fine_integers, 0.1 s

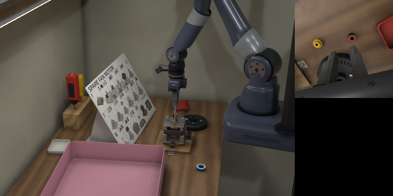R 419 -95 78, 0 1 -100, 10 -100 -1, 23. Base. Camera -75 1651 912, 31 -86 -41, -94 -34 0
41906,-9450,7841,-31325,-1515,39,2292,0,0,0

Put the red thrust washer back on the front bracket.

42415,-11188,6489,-31347,-2202,-43,2292,1,-4,0
